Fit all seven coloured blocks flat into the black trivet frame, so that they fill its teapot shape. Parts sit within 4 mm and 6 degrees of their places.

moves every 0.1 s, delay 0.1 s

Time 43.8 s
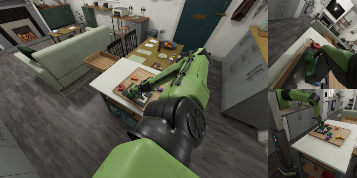C551 R503661362504600508420498560044t515505625i515585625m506545563r490542556e572560337 E447552

R500504500e500504500
R500503499e500504500
R500503499e500503500
R500503500e499503500
Re499502501
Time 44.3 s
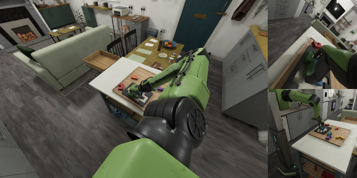C551 R503661362504600508420498560044t515505625i515585625m506545563r490542556e572560337 E447552

R499501500
hold
hold
hold
Rt502512500i501489500
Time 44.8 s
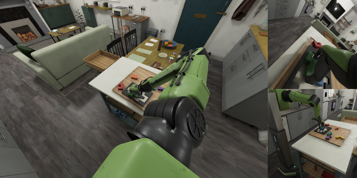C551 R503660362504600508420498560045t514505624i515585625m506545563r490542556e572559337 E447552

Rt500505500i500496500
Rt500499500i500501500
Rt500498500i500502500
Rt500497500i500503500
Rt500496500i500504500
Rt500495500i500507500m500499504r500499504
Rt501498500m500500506r500498506
R500499500t501499500i500503500m500500506r500498508
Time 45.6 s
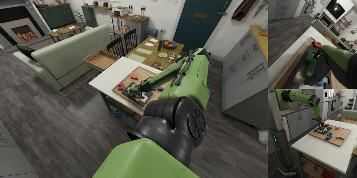C551 R503661362504600508420498560055t514499624i515593626m506544566r490541559e572560337 E447552

R500495500m500500506e500495500
R500488500m500499505r500500504e500487500
R500480499m500499504e498479502
R500474499r500500502e496474503
R501471499e495472504
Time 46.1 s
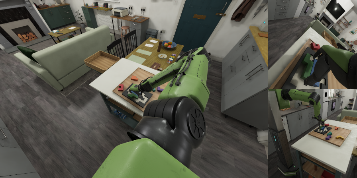C551 R503660362504600508420499560054t515500624i515594626m506543574r490540565e571559338 E447552

R502473500e497475502
R502474500e499477501
R503478500e502480498
R503485499e505487496
hold
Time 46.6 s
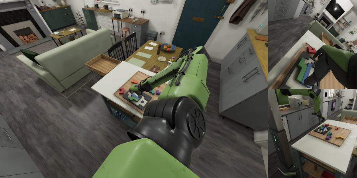C551 R503661362504600508420499560054t515499624i515594626m506543574r490540566e572559337 E447552

hold
hold
hold
hold
R498499503502505504500t500496500i500504500
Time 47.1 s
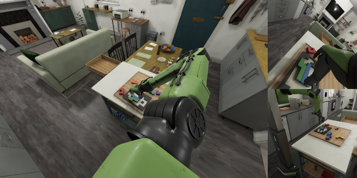C551 R503661362504600508420498560054t515499624i515594626m506543574r490540566e572560337 E447552

R497499507504511508500
R494501511506517511500t500497500
R488505514507522512500
R480509518506525511500
R470512522503527509500
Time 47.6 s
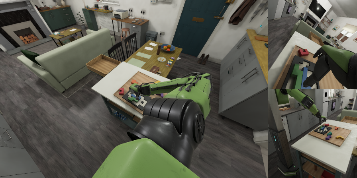C551 R498662369490598519446479581060t515496624i515598625m506543574r490540566e580591317 E447552

R461515527498528506500
R454515532493528504500
R455514532490524503500
R462512528488520502500
R472511522489516501500
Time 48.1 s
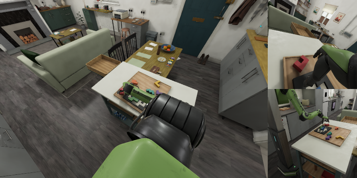C551 R477671383490599510490489599060t515496624i515598625m506543574r490540566e544623309 E447552

R480510516491511500500
R489506509495506500500
hold
hold
R502500500500500500500
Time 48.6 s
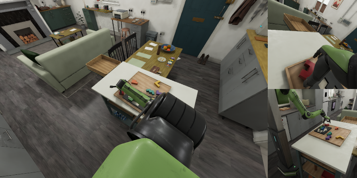C551 R470674387491600502501498600060t515496624i515598625m506543574r490540566e531624312 E447552

hold
hold
hold
hold
R501506500
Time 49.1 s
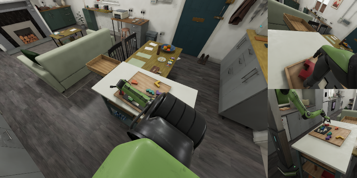C551 R470674387491600502501498600060t515496624i515598625m506543574r490540566e531624312 E447552

R501513500499500500500
R500516500499500501500
R500515500499500501500
R500509500
R500503500
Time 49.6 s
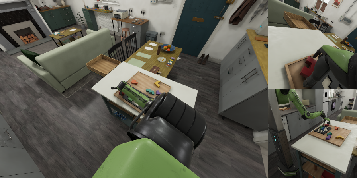C551 R471681387490599500501500600060t515496624i515598625m506543574r490540566e530625311 E447552

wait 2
Rt500504500i500496500
Rt500512500i500488500
hold
Rt500511500i500489500
Rt500502500i500498500
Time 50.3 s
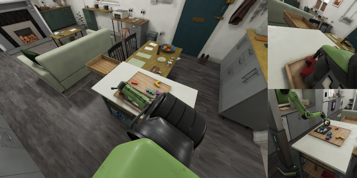C551 R471681387490599500501500600045t515506624i515587625m506543574r490540566e529625311 E447552

Rt500507500i500493500m500500498r500500498
Rt501512500i501488500m500500497r500500497
Rt501513500m500500497
Rt501515499i501486499m500500497r500500497
Rm500500497r500500497
Rm500500497
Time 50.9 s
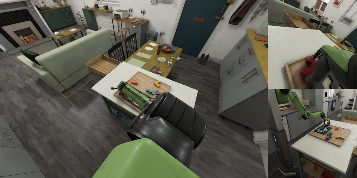C551 R471681387490599500501500600043t515507624i515586625m506544570r490540562e529625311 E447552

Rm500500497r500500497
hold
R500497500m500500497r500501497
R499487500502499500500
R502476498503500500500t500514500m500500497r500501498
R515475490502505500500
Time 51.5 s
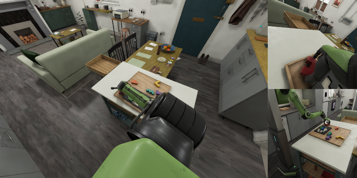C551 R471677387490599502500498600043t516507624i515586625m506544565r490541558e532624311 E447552

R530480482501510500500
R543489474500514500500i501486500m500501499r500501499
R550496470499516501500
R552500467499517501500
R552501466500517500500
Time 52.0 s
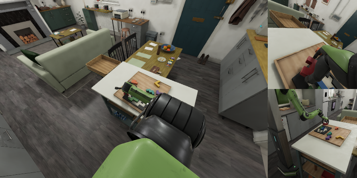C551 R490670376489599505522497597044t515507625i515586625m506544563r490542556e556619307 E447552

R551501466500517500500
R550501466500517500500
R545501469500516499500
R539502473500514499500
R530506479499511499500
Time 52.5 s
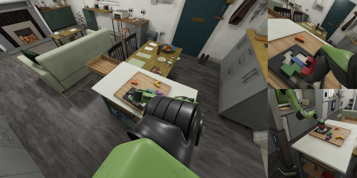C551 R516670358491599509550497586044t515507625i515586626m506545563r490542556e577607304 E447552

R521509486499508500500
R511507493
hold
hold
hold
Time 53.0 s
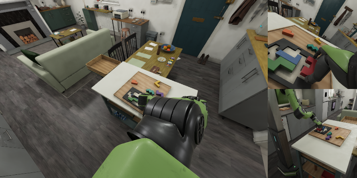C551 R524673353492599509558497581044t515507625i515586626m506545563r490542556e580604302 E447552

hold
hold
R500501499499501499500
R500503500
R500504500499501500500
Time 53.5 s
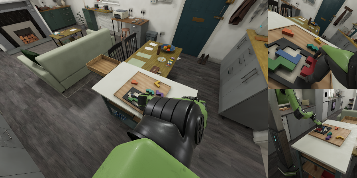C551 R524673353493599508559498581044t515507625i515586626m506545563r490542556e579606301 E447552

R500505500
R500505500499500501500
R500505500
R500505500
R500505500499500500500
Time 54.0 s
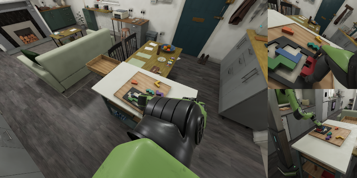C551 R524676353492599507559499581044t515507625i515586626m506545563r490542556e578607300 E447552

R500505500
R500505500
R499505500499500501500
R499505500
R501505500
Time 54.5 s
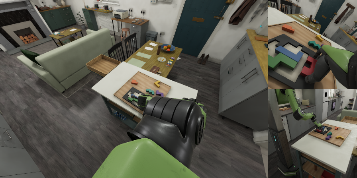C551 R524679353491599505559501581044t515507625i515586626m506545563r490542556e578609299 E447552

R501503500
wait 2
Rt500507500i500493500
Rt500501500i500501500
Rt500499500i500502500
Rt500497500i500503500
R499501499t500496500i500503500
R499500499t500495500i500505500m500499503r500499502
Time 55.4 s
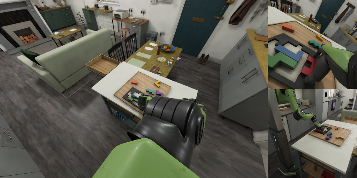C551 R525680354491599505559501581048t515504625i515589626m506545563r490542556e578609299 E447552

R499491500501500500500i500506500m500500506r500499505
R499482500503500499500i500504500m500500507r500499506
R500486499i500501500m500500506r500499506
R500494499m500500505r500499505
Rm500499504
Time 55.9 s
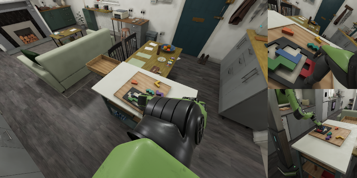C551 R524675353492599508559498581054t515500625i515594626m506544571r490541564e579606301 E447552

Rm500500503r500500502
R500500501500499500500t500503500i500496500
R503495508502494500500t500504500r500500501
R506490517505488499500i500496500
R509491526505483499500t500503500i500496500
R513496533504479499500t500504500i500496500
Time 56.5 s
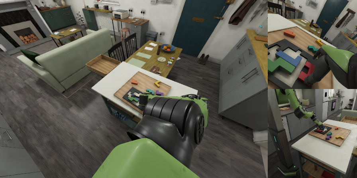C551 R526672359492599511549494587048t515504625i515590626m506544574r490540566e583596308 E447552

R515499537503477500500i500496500
R516500539500477499500i500497500
R516500539498477499500t500507500i500492500m500500498r500500498
R515501536496479499500t500501500i500499500m500499500r500499500
R515501530495482499500i500502500r500500501
